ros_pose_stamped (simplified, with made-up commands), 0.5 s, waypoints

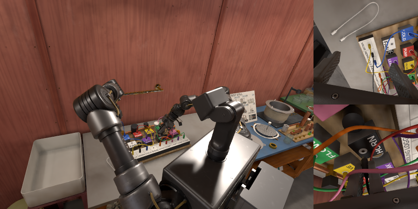R 571 -309 98, 30 46 -84, -84 54 0, 11. L 580 47 298, -7 -16 -98, 66 -75 8, 90. Camera -86 460 922, 58 -63 -51, -70 -71 7
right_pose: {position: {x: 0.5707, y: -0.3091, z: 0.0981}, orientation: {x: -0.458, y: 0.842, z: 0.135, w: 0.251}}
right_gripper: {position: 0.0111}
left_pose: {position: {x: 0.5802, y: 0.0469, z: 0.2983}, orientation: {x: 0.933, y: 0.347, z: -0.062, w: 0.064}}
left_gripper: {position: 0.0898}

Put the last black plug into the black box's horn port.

right_pose: {position: {x: 0.5701, y: -0.3095, z: 0.0726}, orientation: {x: -0.458, y: 0.842, z: 0.135, w: 0.251}}
right_gripper: {position: 0.0000}
left_pose: {position: {x: 0.5802, y: 0.0457, z: 0.2981}, orientation: {x: 0.933, y: 0.347, z: -0.063, w: 0.064}}
